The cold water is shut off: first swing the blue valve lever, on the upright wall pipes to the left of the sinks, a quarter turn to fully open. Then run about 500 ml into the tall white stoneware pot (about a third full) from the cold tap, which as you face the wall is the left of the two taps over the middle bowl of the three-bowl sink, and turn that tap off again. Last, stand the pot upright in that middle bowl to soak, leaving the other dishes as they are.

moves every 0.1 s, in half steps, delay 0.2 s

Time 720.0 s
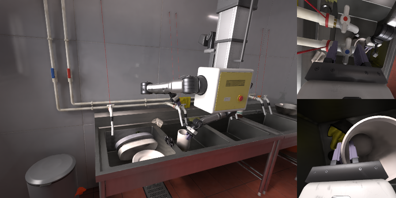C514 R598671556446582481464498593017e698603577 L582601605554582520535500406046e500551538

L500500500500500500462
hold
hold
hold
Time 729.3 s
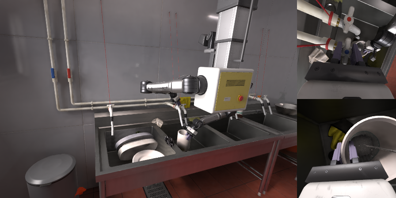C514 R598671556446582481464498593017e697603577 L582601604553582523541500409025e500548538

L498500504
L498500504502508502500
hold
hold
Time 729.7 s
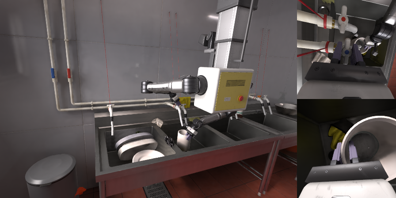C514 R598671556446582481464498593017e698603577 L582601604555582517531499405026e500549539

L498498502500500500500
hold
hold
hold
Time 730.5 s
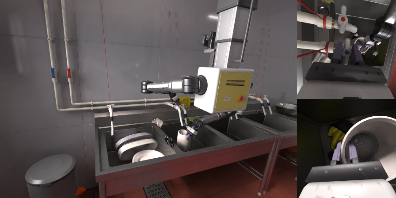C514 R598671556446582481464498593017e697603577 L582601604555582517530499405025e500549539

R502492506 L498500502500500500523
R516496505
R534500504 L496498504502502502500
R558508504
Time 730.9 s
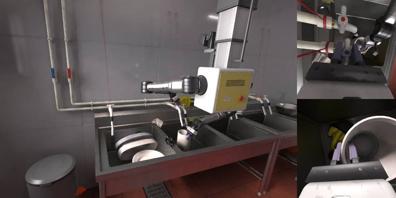C514 R598671556446582481464498593017e699603577 L582601604555582517530499405026e501549539

R576512505 L500498502500502500500
R586512504
R588512504504500500500 L500496502
R586514504 L498490500
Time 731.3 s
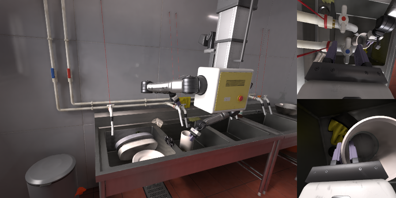C514 R611675556446582481464498593017e710600575 L582601605555582516529500404048e500549539

R587516506 L496478498
R586514504e550470497 L492458497
R588514504e544470499 L486442493
R585514507e544474493 L481430483500496498500
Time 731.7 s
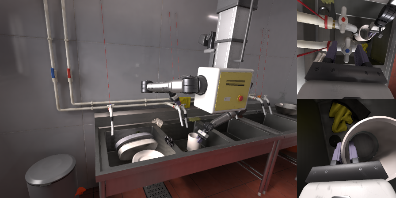C514 R629680556446582480464499593017e722594574 L581598604555582516528500404048e499546538

R579518507506500500500e537482488 L476430471502492496500
R554526503e517496489 L471434460502490494500
R530532504e497510490 L471442454502488494500
R508530505e489518491 L475456461502490496500
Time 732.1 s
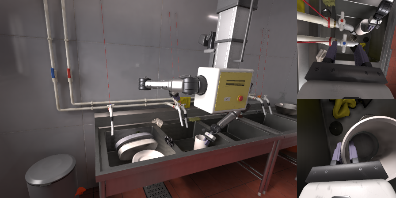C514 R646685556447582480464500593017e727589575 L577584599556581519532500405048e492539531

R502524506e489520489 L482470475502494498500
R504516506e495518486 L493486488500496498500
R504510506e499516484
R504504506e505512486
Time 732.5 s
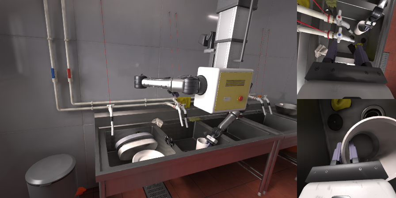C514 R648693555447582480464500593017e723591576 L572575592556579524538501408048e488536524

Re505510488 L500500502
Re505510488
Re503510488
Re505510486
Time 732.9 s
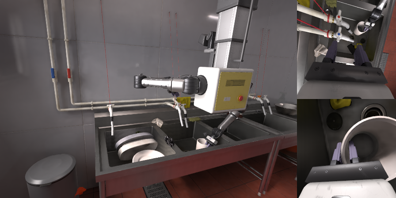C514 R648693555447582480464499593017e723592576 L572575592557579524539500408048e488536524

Re503510488
hold
hold
R502510504498500500521
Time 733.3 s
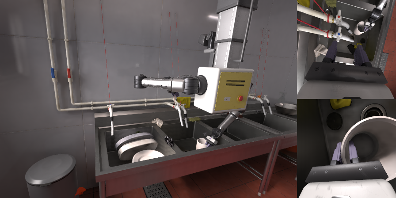C514 R648693555447582480464499593017e723592576 L572575592557579524539500408048e488536524

hold
R502508504
hold
R502506502
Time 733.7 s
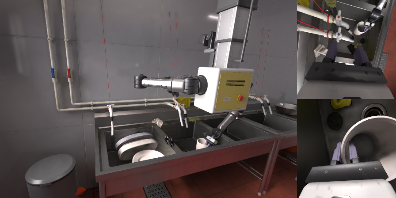C514 R648693556447582480464500593022e722591577 L572575592557579524539500408048e488536524

R502504502
R502502502
R504496502
R508478501
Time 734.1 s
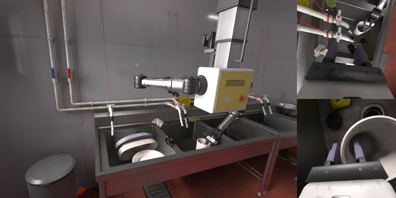C514 R648693556447582480464499593038e722592576 L572575592557579524539500408048e488536524

R512458503
R516436505
R516420505
R514408505
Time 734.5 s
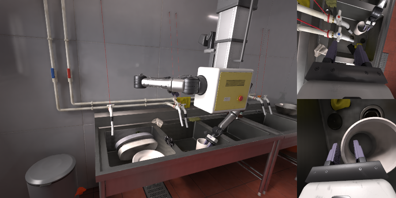C514 R649687557447582480464500593038e728586578 L572575592557579524539500408048e488536524

R512402505e547436509
R510404505e541436509
R508414505e534444504
R506438504e526458500
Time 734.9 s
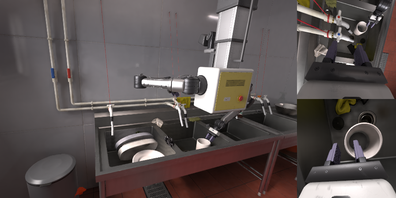C514 R652667558447582480464499593038e738573579 L572575592557579524539500408048e488536524

R504460502e516474499
R502480500e508486499
R500492500e504494500
Re500498502
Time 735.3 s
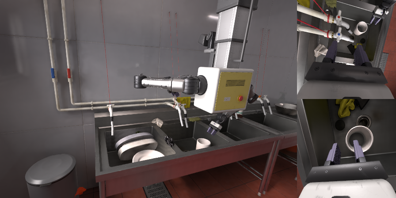C514 R654655559447582480464500593038e742567579 L572575592557579524539500408048e488536524

hold
hold
hold
hold
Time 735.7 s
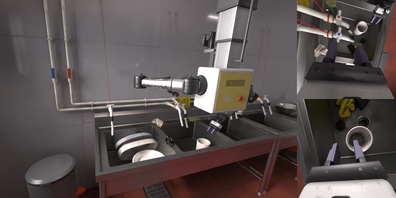C514 R654655559447582480464500593038e742566579 L572575592557579524539500408048e488536524

hold
hold
hold
hold
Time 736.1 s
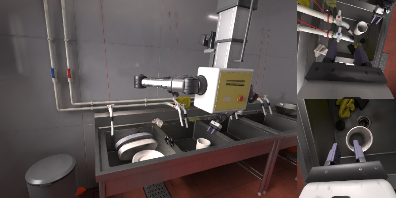C514 R654655559447582480464500593038e742566579 L572575592557579524539500408048e488536524

hold
hold
hold
hold
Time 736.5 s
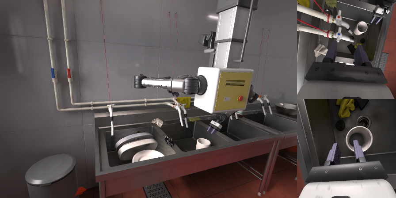C514 R654655559447582480464500593038e742566579 L572575592557579524539500408048e488536524

hold
hold
hold
hold
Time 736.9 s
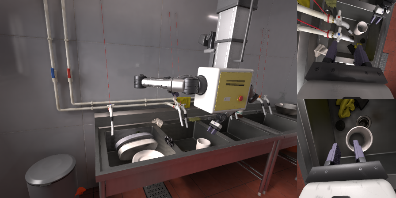C514 R654655559447582480464500593038e742566579 L572575592557579524539500408048e488536524

done
